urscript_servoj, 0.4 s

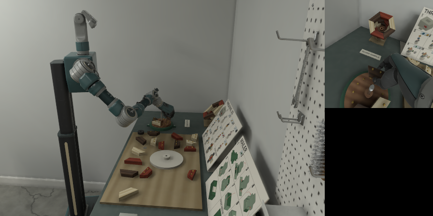R joints 42 15 -64 90 10 -69 87, 580 99 943, 10 37 -92, 97 -23 1, 14, tips 16 28 124, 16 67 125, 6 45 63, -10 43 56, -22 42 50. Torso joints 834. Base. Camera 328 -1614 1648, 11 93 -35, 99 -12 0
servoj([0.7309, 0.2594, -1.1194, 1.5773, 0.1824, -1.2040, 1.5112])
rq_move(219)
set_thumb([0.016, 0.028, 0.124])
set_index([0.016, 0.067, 0.125])
set_middle([0.006, 0.045, 0.063])
set_ring([-0.010, 0.043, 0.056])
set_little([-0.022, 0.042, 0.050])
set_torso([0.834])
set_base([0.000, 0.000, 0.0000])

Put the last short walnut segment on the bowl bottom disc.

servoj([0.7248, 0.2620, -1.1216, 1.5776, 0.1829, -1.1933, 1.5070])
rq_move(255)
set_thumb([0.017, 0.043, 0.120])
set_index([0.018, 0.051, 0.121])
set_middle([0.006, 0.044, 0.063])
set_ring([-0.011, 0.042, 0.056])
set_little([-0.021, 0.042, 0.051])
set_base([0.000, 0.000, -0.0001])
